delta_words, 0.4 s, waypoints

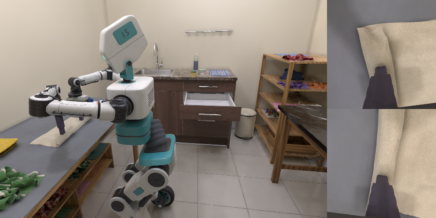R -587 528 1259, 0 100 0, -99 0 16, 0. L -619 528 1051, 0 100 0, -99 0 17, 0. Base. Camera 1351, -1 35 94, 100 2 0

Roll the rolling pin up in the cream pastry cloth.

R left 2 down 1 away 1 tipaway 0 L left 1 tipaway 0 open 1 B500500500
